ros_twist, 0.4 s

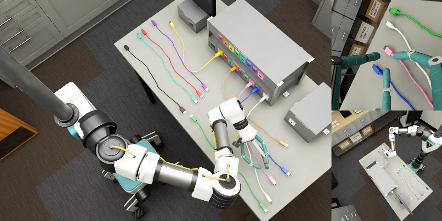R 476 -524 63, -8 -81 -59, 5 58 -81, 30, tips 0 -21 200, 19 11 199, -19 11 200. Base. Camera 144 -611 1428, 11 38 -92, 79 -60 -15

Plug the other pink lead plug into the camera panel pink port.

twist: {linear: {x: -0.008, y: -0.110, z: -0.082}, angular: {x: 0.00, y: -0.02, z: 0.02}}
gripper: {position: 0.030}
thumb: {thumb_x: 0.000, thumb_y: 0.000, thumb_z: 0.000}
index: {index_x: 0.000, index_y: 0.000, index_z: 0.000}
middle: {middle_x: 0.000, middle_y: 0.000, middle_z: 0.000}
cmd_vel: {linear: {x: 0.000, y: 0.000}, angular: {z: 0.000}}
